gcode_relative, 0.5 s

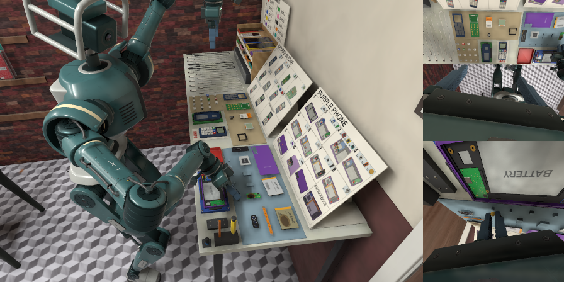R 497 -169 29, 62 -14 -77, -22 91 -34, 9. L 381 263 401, 0 0 -100, 0 -100 0, 110. Base. Camera 488 -760 776, -9 75 -65, 99 11 -2

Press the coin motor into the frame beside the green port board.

T1 G91 G1 X5.0 Y0.5 Z5.3 A-16.2 B22.3 C22.0 S6.5
